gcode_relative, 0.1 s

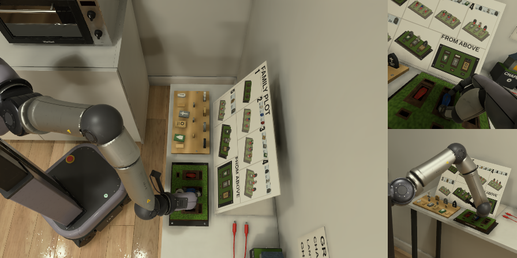R 262 -569 34, 44 25 -86, 55 -84 4, 15, tips 14 21 104, 12 59 106, 5 38 53, -8 36 47. Base. Camera 65 -764 1065, 32 30 -90, 68 -74 0

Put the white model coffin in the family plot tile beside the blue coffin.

G91 G1 X0.3 Y-0.6 Z-0.1 A0.1 B-0.3 C0.0 S19.3
M100 (thumb) 0.2 -2.0 0.3
M100 (index) 0.3 1.4 0.0
